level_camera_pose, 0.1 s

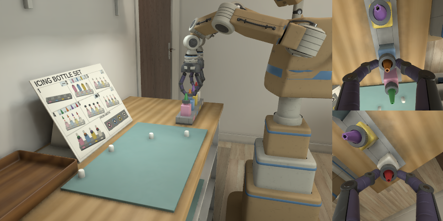R 164 306 1404, 0 100 0, -53 0 85, 30, tips 0 -22 146, 0 25 146. L 115 306 1237, 0 100 0, 93 0 -36, 29, tips 0 23 146, 0 -23 146. Base. Camera 425, 0 30 95, 100 0 0
R541576601500600500447500585030t500500500i500500500 L529576559500600500593500464029t500500500i500500500 B500500500

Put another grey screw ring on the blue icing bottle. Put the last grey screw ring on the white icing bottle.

R541577601500600500447500585015t500507498i500489497 L529578559500600500593500464014t500492498i500512497
